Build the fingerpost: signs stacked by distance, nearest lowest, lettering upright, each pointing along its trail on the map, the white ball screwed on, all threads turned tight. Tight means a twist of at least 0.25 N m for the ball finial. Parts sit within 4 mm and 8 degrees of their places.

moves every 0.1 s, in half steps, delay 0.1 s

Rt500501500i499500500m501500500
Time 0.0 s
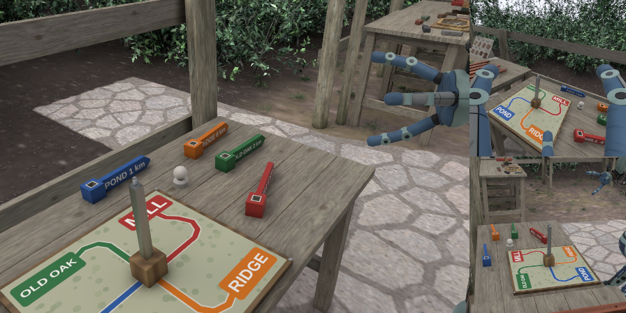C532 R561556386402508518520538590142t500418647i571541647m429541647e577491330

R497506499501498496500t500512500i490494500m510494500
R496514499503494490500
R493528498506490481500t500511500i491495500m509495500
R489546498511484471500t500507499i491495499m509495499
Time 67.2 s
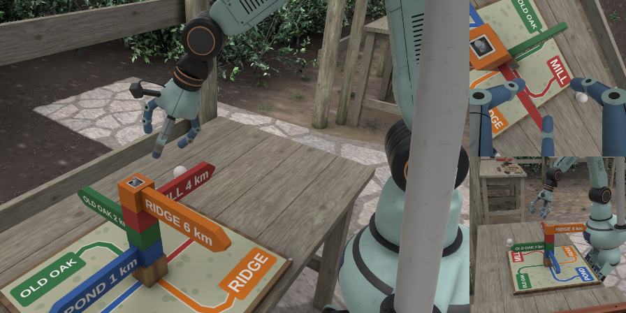C532 R462597431459590514504487599072t500456647i538522646m462522647e559494402

R489544619537448491500
R493552615536448487500
R495560610532450482500
R497568610527450475500
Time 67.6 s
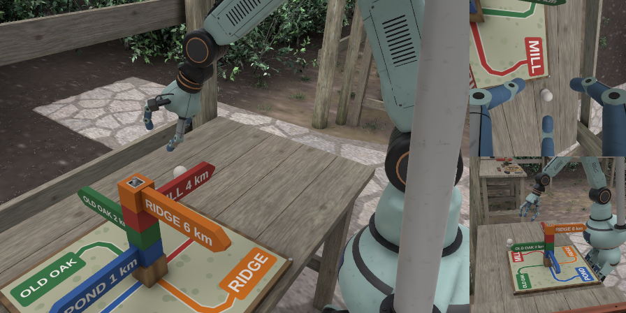C532 R461608457461590520463464586072t500456647i538522646m462522647e548501411

R496572601517450471500
R496578595506452464500
R496584589497454461500
R497586580490458459500
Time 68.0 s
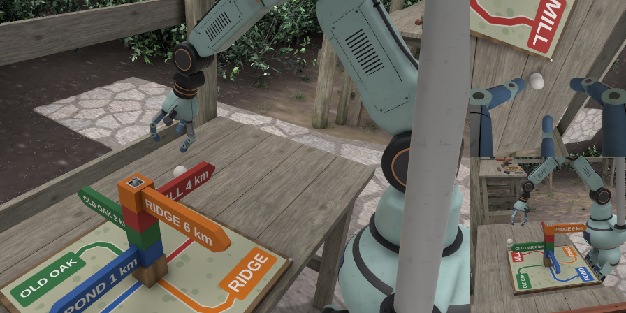C532 R461624478479597513427475563072t500456647i538522646m462522647e532516426

R498578565487466464500
R497566550486474473500
R498546535490484484500
R499528520495492491500
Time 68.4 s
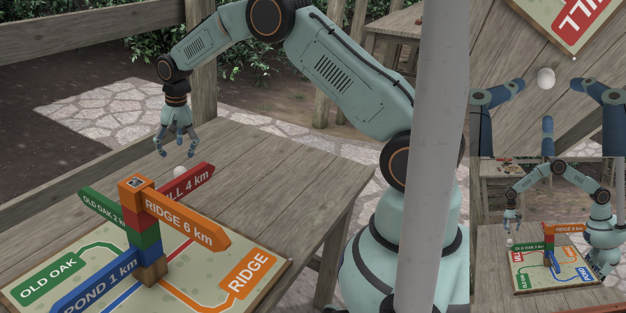C532 R461639489498600501412498548072t500456647i538522646m462522647e522536439

R501512508499496496500
R501504502
hold
hold
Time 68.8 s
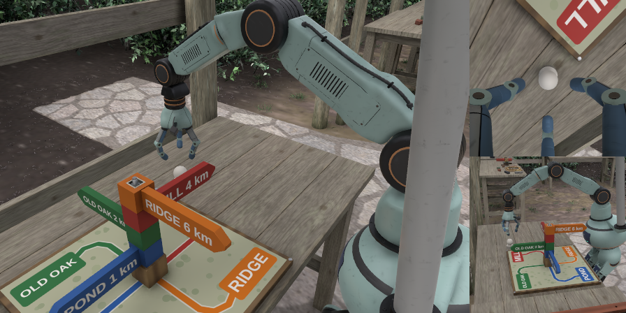C532 R461641490500600500411500546072t500456647i538522646m462522647e521539440

R498506501t500505500i496498500m504497500
R498516501
R498532501t500505500i496498500m504498500
R501544502500502500500t500504500i496498500m504498500
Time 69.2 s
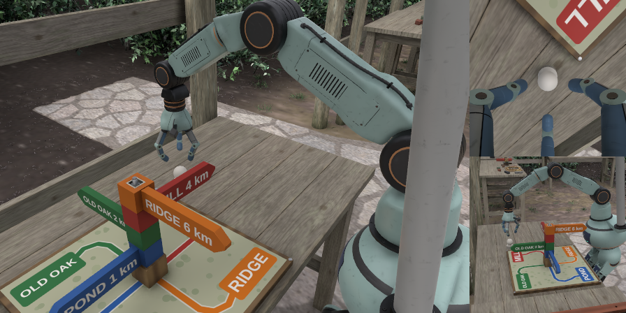C532 R461644490500600500411500546064t500460647i535520646m465520647e520541441

R501552502t500506499i493496499m508496498
R498550501t500502500i498499500m502499500
R500544500t500506499i492496499m508496498
R500536500t500499501i501501501m498501501
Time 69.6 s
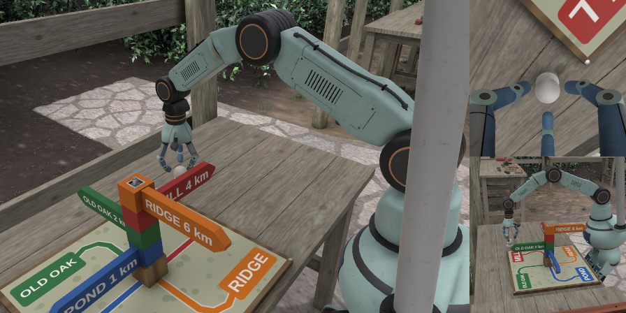C532 R461655491500600500412500547054t500465646i531517646m470517646e518547443

R500526500
R500516500
Rt500498500
hold
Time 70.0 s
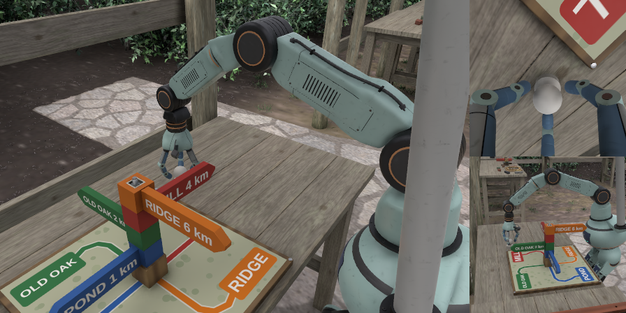C532 R461659491500600500412500547057t500463647i531518647m469518647e517549443

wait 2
Rt500505500i495497500m505497500
hold
Rt500505500
Rt500505500i495497500m505497500
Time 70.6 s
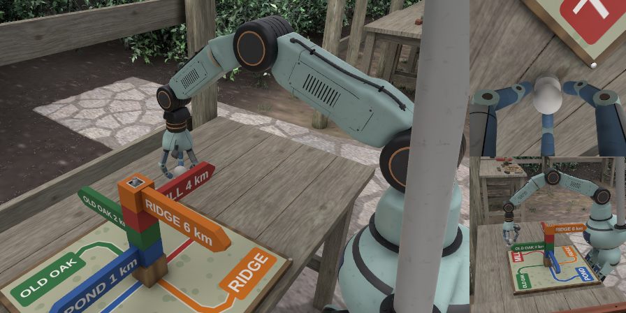C532 R461659491500600500412500547048t500468647i527516647m473516647e517549443

Rt500505500i495497500m505497500
Rt500505500
Rt500505500i495497500m505497500
Rt500505500i499500500m501500500
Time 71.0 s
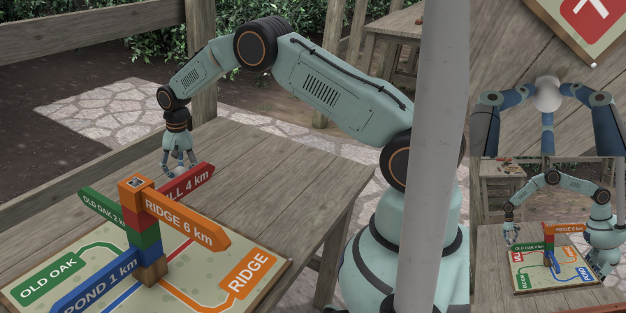C532 R461659491500600500412500547038t500473647i523513647m476514647e517549443

Rt500505498i493496497m507496497
Rt500513494i483490491m517490491
Rt500520490i474485485m526484485
Rt500521490i473485484m527484484
hold
Ri474485485
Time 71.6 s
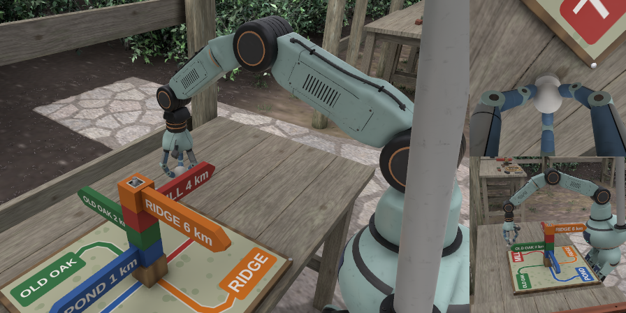C532 R461659491500600500412500547035t500475646i521512646m477513646e517549443

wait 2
R500494500
R499486498500498500500
R500472494504490505500
R498456488510480509500
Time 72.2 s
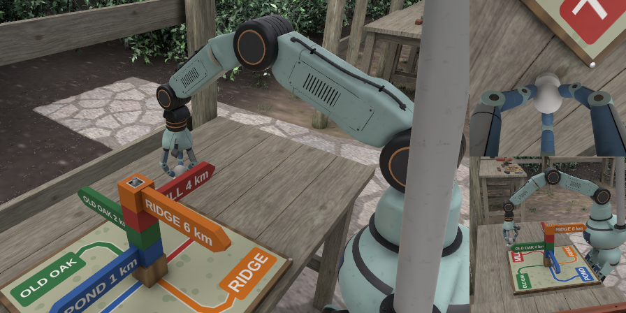C532 R461657490499600500411499546035t500475646i521512646m477513646e518546442

R496436478515464514500
R496426470519450519500
R495416457526438520500
R496414448535430519500
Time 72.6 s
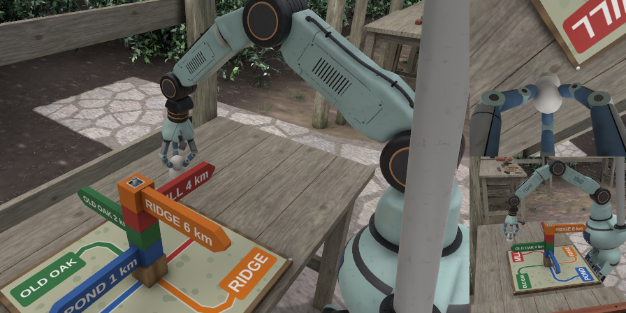C532 R460642485485598511402484515035t500475646i521512646m477513646e525527433

R497412439538424516500
R498412435535422509500
R497418431532422501500
R494418425532420495500
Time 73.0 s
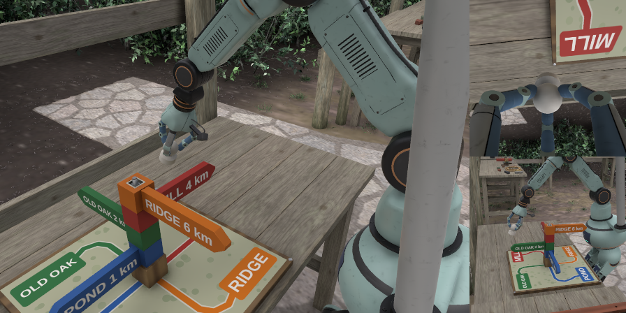C532 R458623472466591523414479454035t500475646i521512646m477513646e537509420

R496420418532420489500
R497422416531420485500
R497426414528418484500
R496432412526420484500
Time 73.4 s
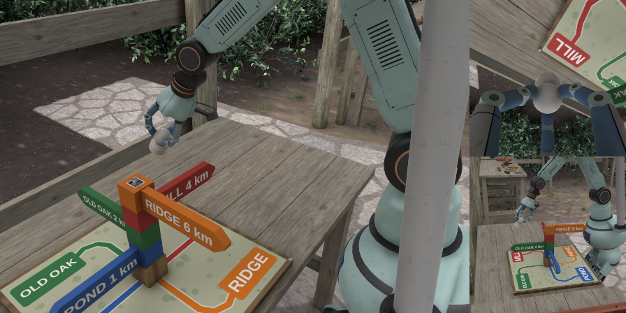C532 R457605454460589521456502410035t500475646i521512646m477513646e548500408

R497436408527420486500i474486486m528485485
R497438403527420486500
R497444403525420487500
R496448401524420485500
